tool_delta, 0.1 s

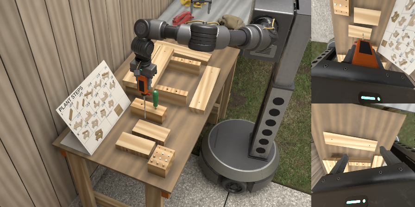R 278 1025 1875, 0 100 1, 100 0 -5, 95. L -53 984 1128, 0 100 0, -88 0 48, 42. Base. Camera 1338, 0 70 72, 100 0 0

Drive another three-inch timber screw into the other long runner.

R501501500500500500500 L439550492499500500484 B500500500
